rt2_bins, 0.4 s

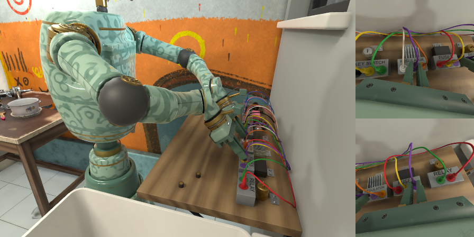R 563 -248 73, 65 -15 -75, -23 -97 0, 9. L 593 -101 68, 59 -32 -74, -49 -87 0, 10. Base. Camera 415 -810 433, -9 91 -40, 100 10 0

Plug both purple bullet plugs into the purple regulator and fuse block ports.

0 127 127 122 128 128 128 255 128 128 123 126 130 128 255 128 128 128
